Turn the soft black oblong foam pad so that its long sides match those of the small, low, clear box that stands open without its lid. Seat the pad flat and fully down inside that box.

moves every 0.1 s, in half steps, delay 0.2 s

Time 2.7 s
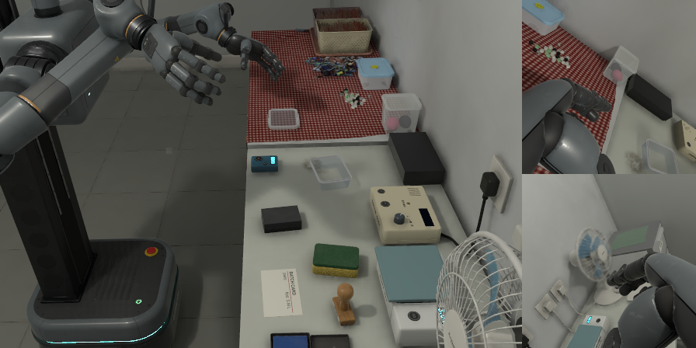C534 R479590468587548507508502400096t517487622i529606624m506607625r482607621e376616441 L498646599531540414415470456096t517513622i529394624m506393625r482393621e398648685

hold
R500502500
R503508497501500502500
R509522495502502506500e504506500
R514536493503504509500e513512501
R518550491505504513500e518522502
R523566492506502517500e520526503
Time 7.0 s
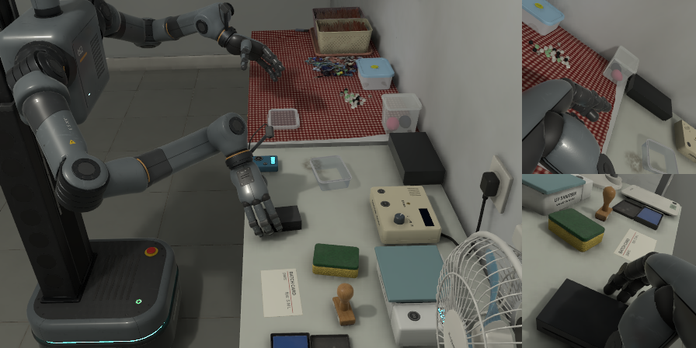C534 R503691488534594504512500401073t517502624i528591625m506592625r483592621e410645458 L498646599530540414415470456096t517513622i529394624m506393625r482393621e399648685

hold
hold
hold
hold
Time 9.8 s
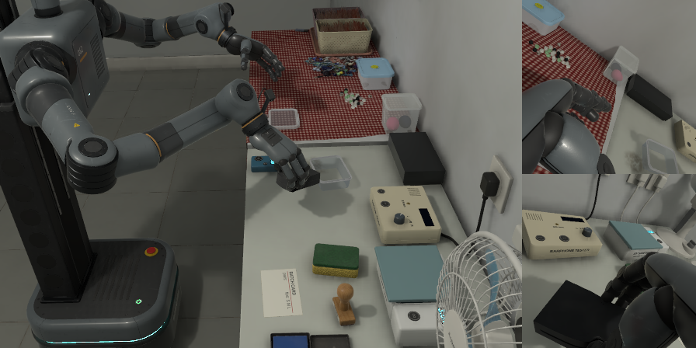C534 R517671503519598509571493430044t517517623i526576625m506577625r485570621e419633458 L498646599531540414415470456096t517513622i529394624m506393625r482393621e399648685

R535490536493464505500
R533492537493464505500t500502500m500499500e525484516
R535492536493464505500
R534494534493464505500
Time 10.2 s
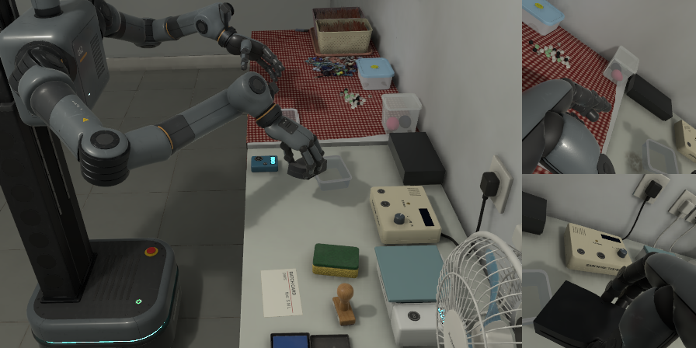C534 R524669511512599507587493452044t517516624i526576625m506577625r485570621e425631462 L498646599531540414416470456096t517513622i529394624m506393625r482393621e399648685

R535496536493464505500
R535498536493466505500
R533500537493466505500
R533500537493464505500
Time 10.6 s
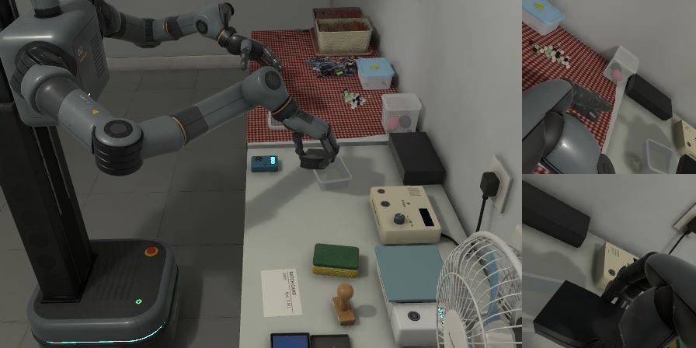C534 R532668519506600505597495477045t517516624i526576625m506577625r485570621e431629468 L498646598531540414416470456096t517513622i529394624m506393625r482393621e399648685

R535504536493464505500
R532506535493466505500
R529508532493470505500
R524510525495474504500
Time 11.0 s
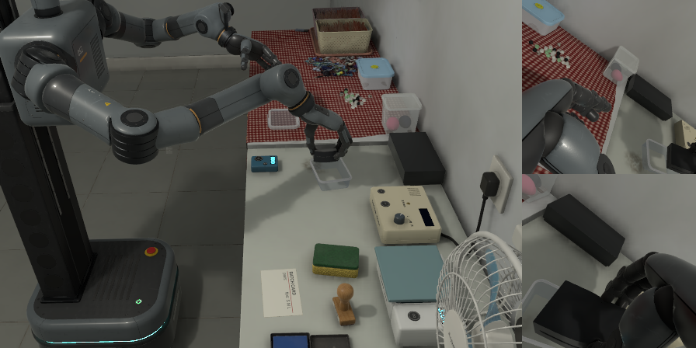C534 R539669526501600500600499505045t517516624i526576625m506577625r485570621e438628476 L498646599531540414416470456096t517513622i529394624m506393625r482393621e399648685

R514514516496480501500
R510514509498484501500
R504508505
hold
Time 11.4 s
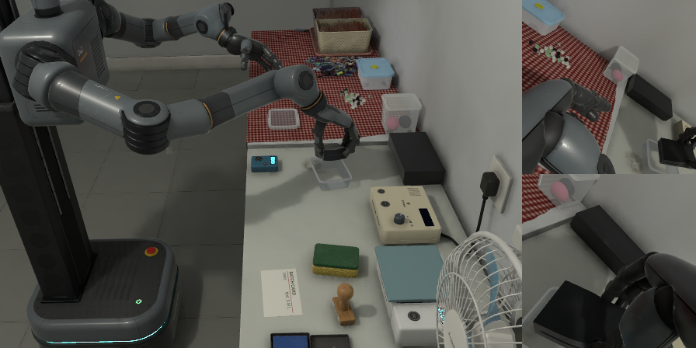C534 R543672530499600497598502521045t517516624i526576625m506577625r485570621e441627482 L498646599531540414415470456096t517513622i529394624m506393625r482393621e399648685

hold
hold
hold
hold
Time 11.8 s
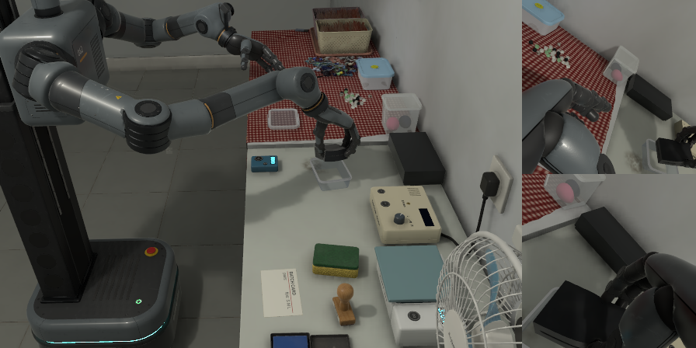C534 R543672531499600497598502522045t517516624i526576625m506577625r485570621e441627482 L498646599530540414415470456096t517513622i529394624m506393625r482393621e399648685

hold
hold
hold
hold
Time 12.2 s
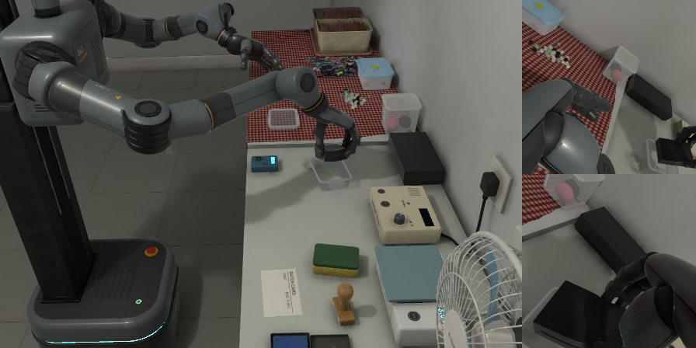C534 R543672531499600497598502522045t517516624i526576625m506577625r485570621e441627482 L498646599530540414415470456096t517513622i529394624m506393625r482393621e399648685

hold
hold
hold
hold
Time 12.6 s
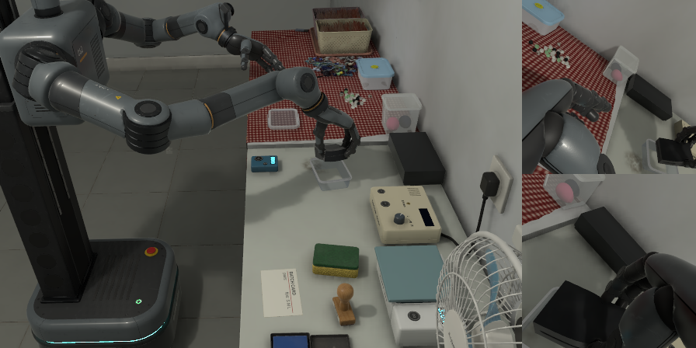C534 R543672531499600497598502522045t517516624i526576625m506577625r485570621e441627482 L498646599530540414415470456096t517513622i529394624m506393625r482393621e399648685

hold
hold
hold
hold
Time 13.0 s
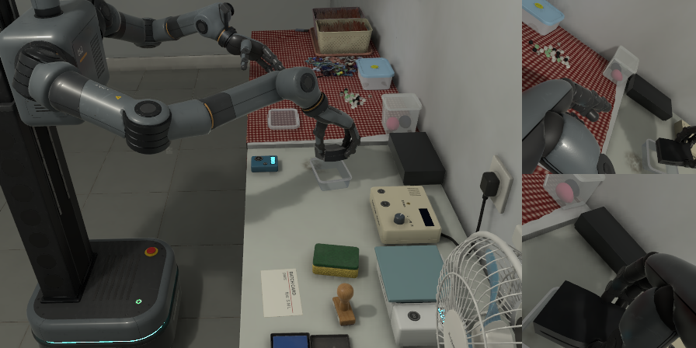C534 R543672531499600497598502522045t517516624i526576625m506577625r485570621e441627482 L498646599530540414415470456096t517513622i529394624m506393625r482393621e399648685

hold
hold
R498514501
R497528499
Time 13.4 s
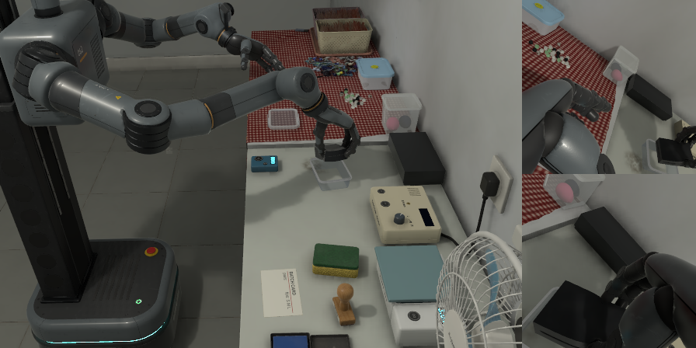C534 R543672531499600497598501522045t517516624i526576625m506577625r485570621e441627482 L498646599530540414415470456096t517513622i529394624m506393625r482393621e399648685

R497536499
R498536501
R498534501
R498528501
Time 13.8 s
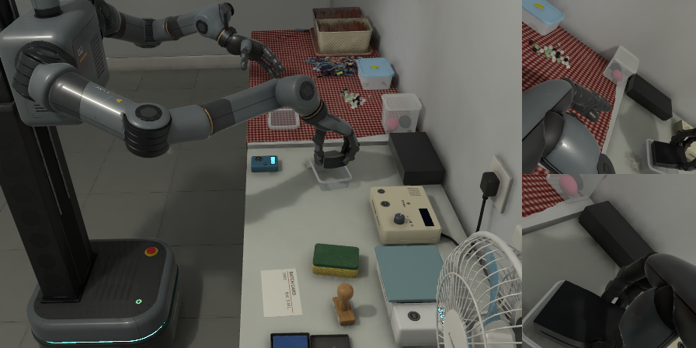C534 R543680531499600497598502522045t517516624i526576625m506577625r485570621e441630482 L498646599530540414415470456096t517513622i529394624m506393625r482393621e399648685

R498522501
R500514500
R500508500
hold
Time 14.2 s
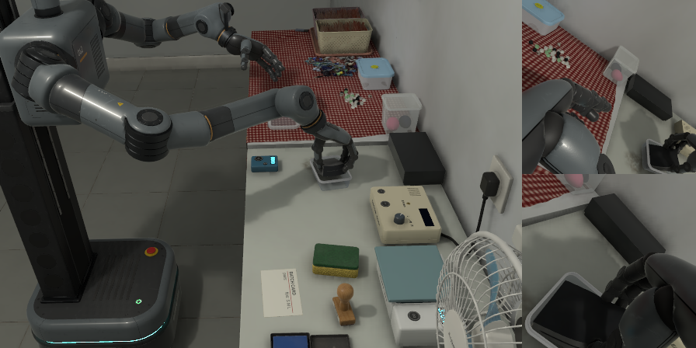C534 R543684531499600497598502522045t517516624i526576625m506577625r485570621e440633483 L498646599530540414415470456096t517513622i529394624m506393625r482393621e399648685

hold
hold
Rt500501500i500501500m500500499r500502500
Rt500496500i501506500m500505500r499509500
Rt500490500i501511500m500510500r499517500
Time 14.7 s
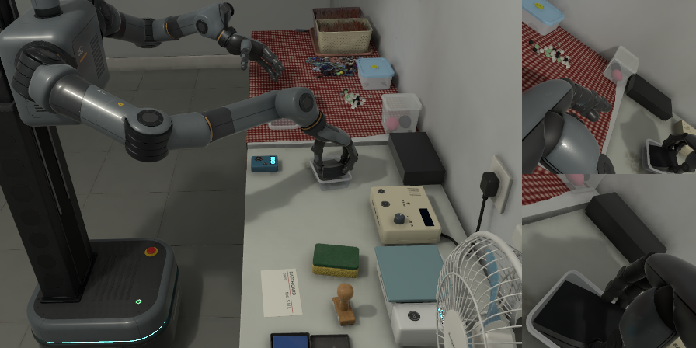C534 R543685531499600497598502522045t517516624i526577625m506577625r485571621e440633483 L498646599530540414415470456096t517513622i529394624m506393625r482393621e399648685

Rt500489500i501511500m500511500r498517500
Rm500508500
hold
Rm500501500
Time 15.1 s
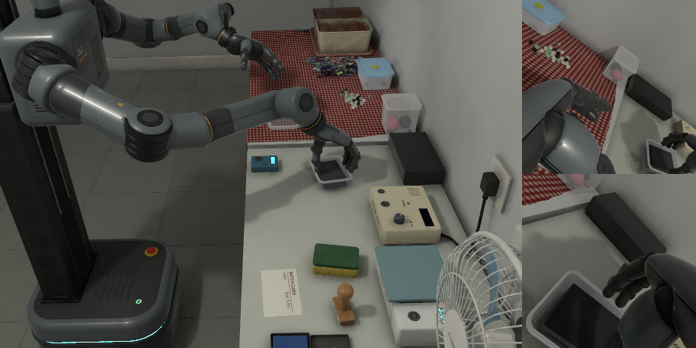C534 R543685531499600497598502522067t517505624i527589625m506589625r484589621e440633483 L498646599530540414415470456096t517513622i529394624m506393625r482393621e399648685

hold
R499486498499500498500t500498500i500503500m500502500r500502500e500490494
R497464499500500496500e499480485
R496442500501500487500t500496500i500504500m500504500r500504500
R492426501502500476500
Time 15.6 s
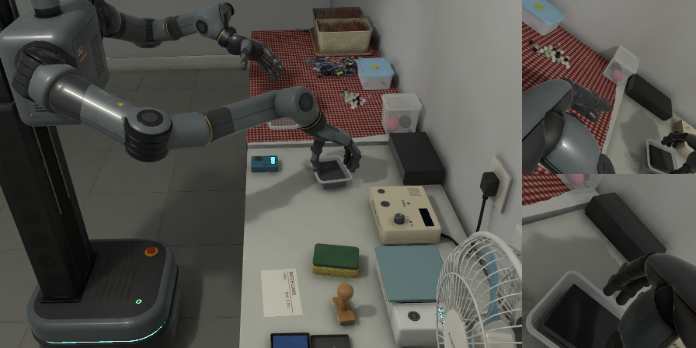C534 R543681531501600497598500521073t516502624i528592625m506591625r483591621e440631482 L498646599530540414415470456096t517513622i529394624m506393625r482393621e398648685

R489422500503500469500t500496500i500504500m500505500r500505500
R487428499505500468500
R487438499505500473500t501496500i500505500m500505500r500505500
R489450500503500480500
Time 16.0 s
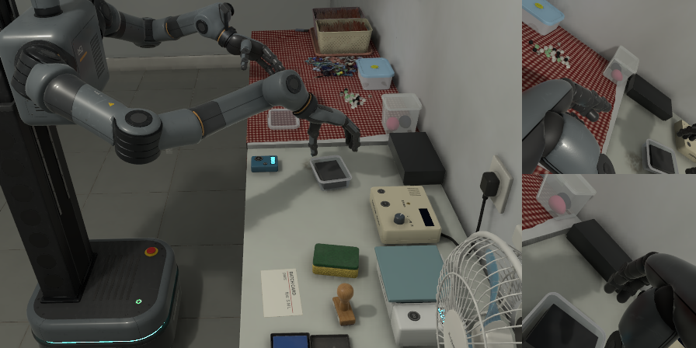C534 R541665531522598499595479521082t516498624i528596625m506596625r483596621e434629472 L498646599530540414415470456096t517513622i529394624m506393625r482393621e398648685

R492466501501500487500i500502500
R496486500502500493500t500499500
R500498500
hold
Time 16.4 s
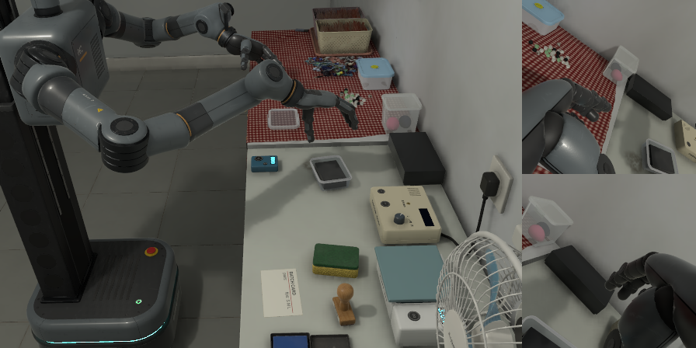C534 R540657531533595500592468521088t517495624i528599625m506599625r483599621e431630469 L498646599530540414415470456096t517513622i529394624m506393625r482393621e398648685

hold
hold
hold
hold
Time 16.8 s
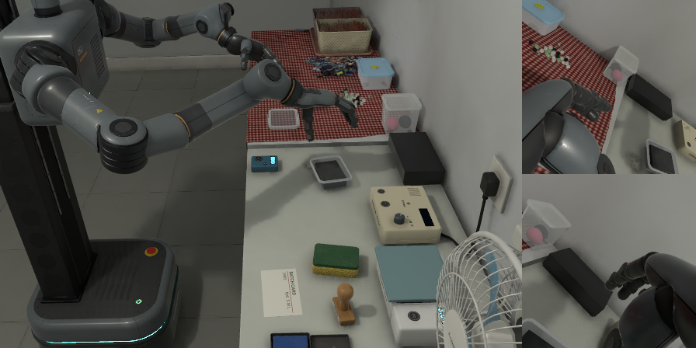C534 R540657531533594501592468521089t517494624i528599625m506599625r483599621e431630469 L498646599530540414415470456096t517513622i529394624m506393625r482393621e398648685

hold
hold
hold
hold
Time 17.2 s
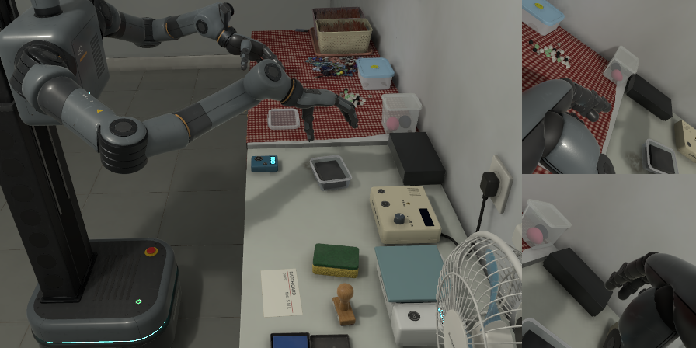C534 R540657531533594501592468521089t517494624i528599625m506599625r483599621e431630469 L498646599530540414415470456096t517513622i529394624m506393625r482393621e398648685

hold
hold
hold
hold
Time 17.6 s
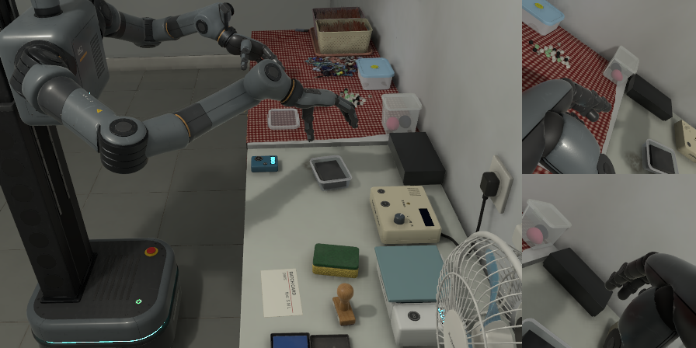C534 R540657531533594501592468521089t517494624i528599625m506599625r483599621e431630469 L498646599531540414415470456096t517513622i529394624m506393625r482393621e398648685

done
